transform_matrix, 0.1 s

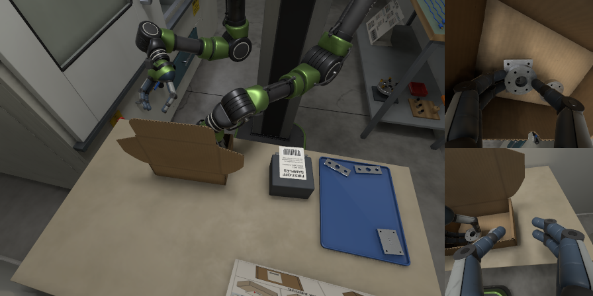R 454 -396 956, 82 0 -57, 0 -100 0, 44, tips 0 -31 145, 12 30 147, -12 30 147. L 517 -214 831, 6 -15 -99, 34 -93 16, 41, tips 0 29 145, 12 -28 146, -12 -28 147. Base. Camera 916 -29 1472, -55 -18 -82, -25 97 -4
right matrix: 0.574 -0.003 0.819 0.454 -0.002 -1.000 -0.002 -0.396 0.819 -0.001 -0.574 0.956; gripper: 0.044; thumb: 0.000 -0.031 0.145; index: 0.012 0.030 0.147; middle: -0.012 0.030 0.147
left matrix: 0.940 0.336 0.056 0.517 0.340 -0.928 -0.151 -0.214 0.001 0.161 -0.987 0.831; gripper: 0.041; thumb: 0.000 0.029 0.145; index: 0.012 -0.028 0.146; middle: -0.012 -0.028 0.147
base: 0.000 0.000 0.000

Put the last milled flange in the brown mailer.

right matrix: 0.574 -0.003 0.819 0.454 -0.002 -1.000 -0.002 -0.396 0.819 0.000 -0.574 0.956
left matrix: 0.941 0.335 0.053 0.516 0.339 -0.929 -0.145 -0.213 0.001 0.154 -0.988 0.828; gripper: 0.048; thumb: 0.000 0.033 0.145; index: 0.012 -0.032 0.146; middle: -0.012 -0.032 0.147
